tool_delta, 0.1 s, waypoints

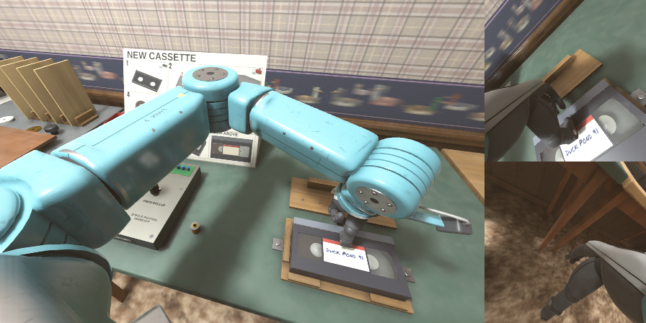R 345 535 -255, -20 96 -20, 67 28 69, 96, tips 15 -12 123, 21 106 124, 4 106 125. L 196 371 205, -3 98 -22, -22 -22 -95, 11, tips 17 -28 107, 17 -65 108, 7 -43 74. Base. Head 44 41. Camera 1137, 0 66 75, 100 0 0

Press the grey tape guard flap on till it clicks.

L500506493499499501501t500500500i500500500m500500500 B500500500 E499500
